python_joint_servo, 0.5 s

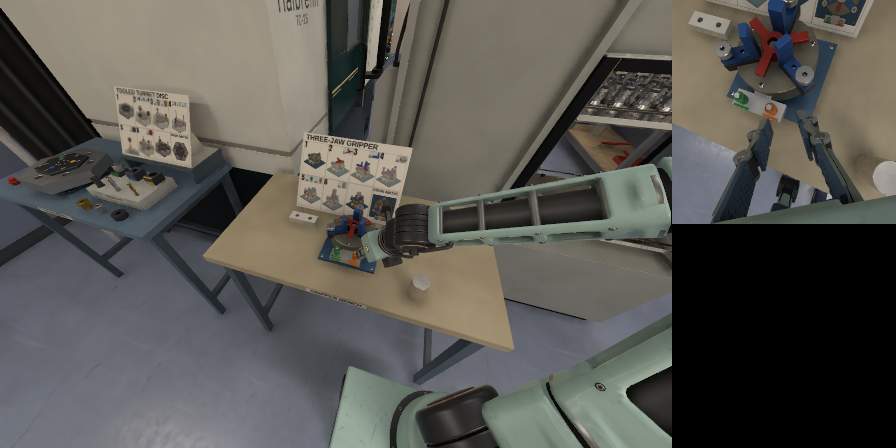R joints 57 40 95 145 94 -37 67, 385 184 138, 40 27 -88, 57 -82 1, 36. Torso joints 373. Base. Head 17 47. Camera -4 159 660, 66 20 -73, 30 -95 0
arm.servo_j([0.988, 0.693, 1.652, 2.526, 1.633, -0.639, 1.176])
arm.gripper.move(0.036)
torso.move(0.373)
base.move(0.000, 0.000, 0.000)
head.move(0.302, 0.814)

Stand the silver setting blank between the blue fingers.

arm.servo_j([1.514, 1.141, 1.782, 2.500, 1.994, -0.906, -0.012])
